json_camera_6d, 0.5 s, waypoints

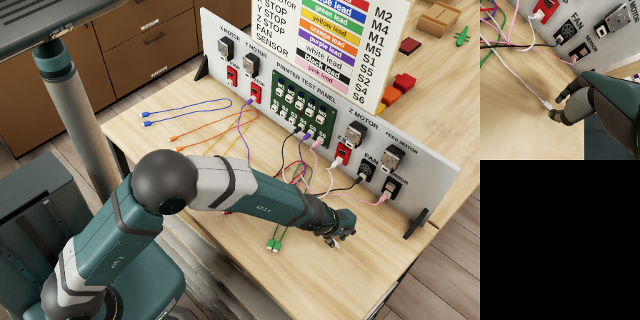R 246 201 1082, 9 72 69, 85 -41 32, 9, tips 16 30 124, 16 64 125, 7 44 74. Base. Camera 1009, -1 -62 -78
{"arm": {"position": [0.246, 0.201, 1.082], "rotation": [-0.515, -0.561, 0.648, 0.853, -0.413, 0.321], "gripper": 0.009, "thumb": [0.016, 0.030, 0.124], "index": [0.016, 0.064, 0.125], "middle": [0.007, 0.044, 0.074]}, "base": [0.000, 0.000, 0.000]}

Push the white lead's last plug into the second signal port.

{"arm": {"position": [0.246, 0.213, 1.100], "rotation": [-0.515, -0.561, 0.648, 0.853, -0.413, 0.320], "gripper": 0.003, "thumb": [0.016, 0.030, 0.124], "index": [0.016, 0.063, 0.125], "middle": [0.006, 0.044, 0.075]}, "base": [0.000, 0.000, -0.001]}
